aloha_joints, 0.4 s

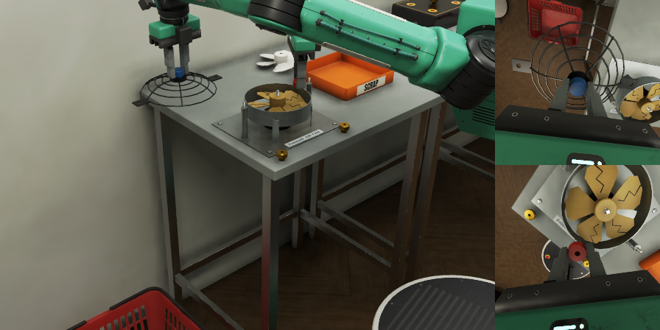R joints 101 -10 -91 79 -79 89 -134, 487 210 151, 0 0 -100, 67 -74 0, 29. L joints -59 139 50 70 119 -82 6, 701 401 187, -1 0 -100, -22 -97 1, 27. Torso joints 590. Base. Camera -287 1439 789, 52 -68 -52, -80 -60 0
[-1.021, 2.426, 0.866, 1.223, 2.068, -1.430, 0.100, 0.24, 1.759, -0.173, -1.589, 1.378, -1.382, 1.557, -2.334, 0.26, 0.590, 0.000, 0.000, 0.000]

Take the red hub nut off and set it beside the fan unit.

[-1.022, 2.428, 0.867, 1.220, 2.069, -1.432, 0.099, 0.00, 1.720, -0.216, -1.672, 1.504, -1.420, 1.453, -1.879, 0.00, 0.590, 0.000, 0.000, 0.000]
